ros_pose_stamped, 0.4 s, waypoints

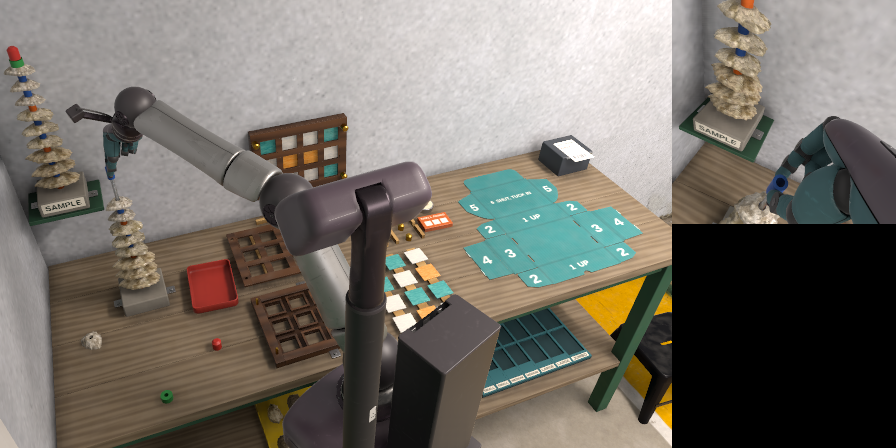R 705 178 404, 11 29 -95, 94 -35 0, 2, tips 15 35 124, 16 60 125, 7 45 63, -10 43 56, -22 42 51. Base. Camera -425 540 1152, 57 -52 -64, -67 -74 1
pose: {position: {x: 0.7048, y: 0.1776, z: 0.4036}, orientation: {x: -0.810, y: -0.565, z: -0.130, w: 0.088}}
gripper: {position: 0.0022}
thumb: {thumb_x: 0.0153, thumb_y: 0.0353, thumb_z: 0.1239}
index: {index_x: 0.0156, index_y: 0.0601, index_z: 0.1252}
middle: {middle_x: 0.0070, middle_y: 0.0451, middle_z: 0.0628}
ring: {ring_x: -0.0098, ring_y: 0.0431, ring_z: 0.0558}
little: {little_x: -0.0221, little_y: 0.0418, little_z: 0.0507}
base: {forward: 0.0000, left: 0.0000, turn_left: 0.000}

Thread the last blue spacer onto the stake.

pose: {position: {x: 0.7036, y: 0.1765, z: 0.4028}, orientation: {x: -0.810, y: -0.565, z: -0.130, w: 0.088}}
gripper: {position: 0.0000}
thumb: {thumb_x: 0.0161, thumb_y: 0.0479, thumb_z: 0.1197}
index: {index_x: 0.0185, index_y: 0.0461, index_z: 0.1202}
middle: {middle_x: 0.0069, middle_y: 0.0452, middle_z: 0.0628}
ring: {ring_x: -0.0099, ring_y: 0.0433, ring_z: 0.0557}
little: {little_x: -0.0217, little_y: 0.0418, little_z: 0.0506}
